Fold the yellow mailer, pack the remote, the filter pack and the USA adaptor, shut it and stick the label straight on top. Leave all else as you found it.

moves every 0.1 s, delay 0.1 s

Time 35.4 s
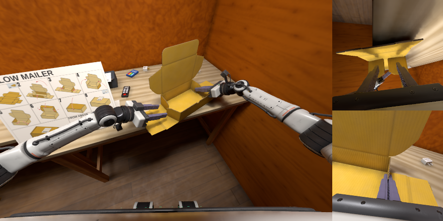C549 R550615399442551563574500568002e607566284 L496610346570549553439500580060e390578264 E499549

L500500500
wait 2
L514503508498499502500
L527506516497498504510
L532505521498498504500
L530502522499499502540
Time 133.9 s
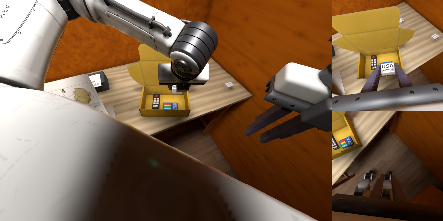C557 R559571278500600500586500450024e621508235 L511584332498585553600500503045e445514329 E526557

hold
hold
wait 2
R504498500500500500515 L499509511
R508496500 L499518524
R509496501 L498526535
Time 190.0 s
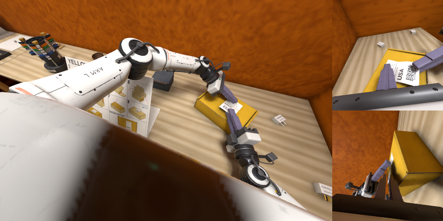C557 R577611321508513599487598488010e612587194 L591614337577556470463500407000e480547321 E524557

hold
R500499495
R499499488
R499498480
R500496475
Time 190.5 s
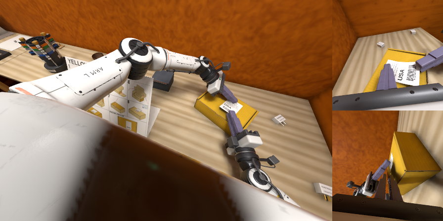C558 R576611317508513599487598488010e613586192 L591614337577556470463500407000e480547321 E524557

R506491467500499500500 L498501499
R513486461500497500500 L496494497500500502527
R518482459500493500500 L490488492
R520481459501491500540 L483486486
R521481461501490500540 L479492482
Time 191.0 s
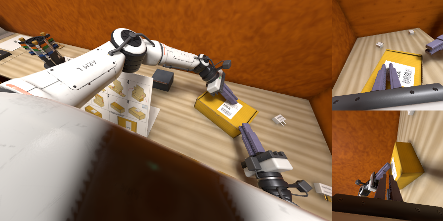C558 R582604298501513599488598487010e621567178 L587611334576557470464500407023e476543323 E524557

R521482464500489500540 L479500481
R518485471500490500540 L484509486500501500500
R514489479500493500540 L491515492
R508494489500496501532 L496515496
L499511499
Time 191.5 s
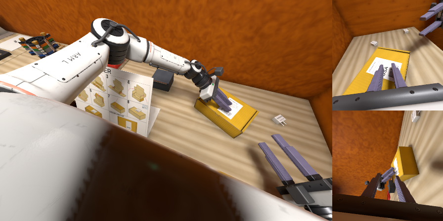C558 R591596282485514598490598485059e628530176 L579614327576557470463500407027e465539327 E524557

L500507500
hold
hold
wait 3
R501501501
R502501501
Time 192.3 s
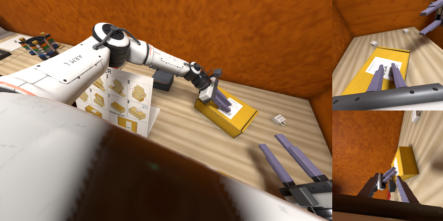C558 R592596282484513598490598485061e629528177 L580615327577556470463501407027e465541327 E524557

hold
hold
hold
L499498499e503491500
L497488501500500502533e499482501
L490477512e490479503
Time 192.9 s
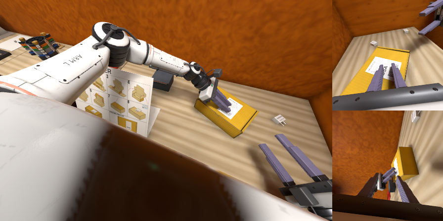C558 R592596282484513598490598485061e629528177 L579614327576557470463500407027e465540327 E524557

L479473524e482480504
R499500500 L473475530499500500500
L472478531
L471482532
L470484533
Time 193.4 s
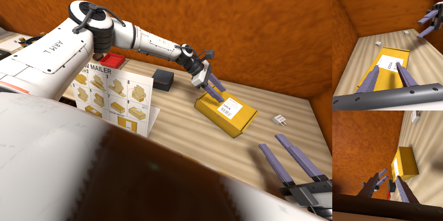C558 R592596282484513598490598485061e628528177 L568602338576557470463500407060e455531329 E524557

L470486534
L471487532e488496500
L476490526e492498500
L483493519e496499500
L491497510
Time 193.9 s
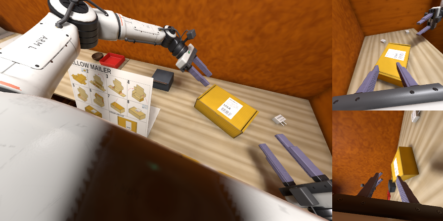C558 R592596282484513598490598485061e628528177 L553594355576557470463500407060e448529330 E524557

hold
hold
hold
hold
hold
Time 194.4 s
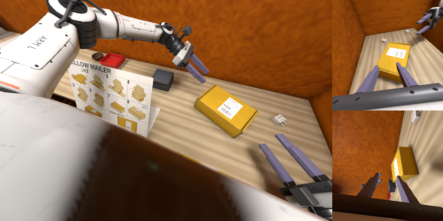C558 R592596282484513598490598485061e628528177 L550593358576557470463500407060e447529330 E524557

hold
hold
hold
hold
hold
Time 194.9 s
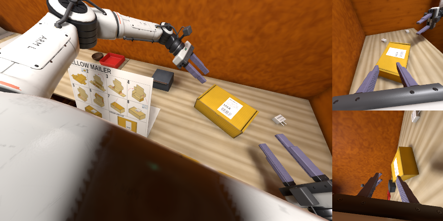C558 R592596282484513598490598485061e628528177 L550593358576557470463500407060e447529330 E524557

done
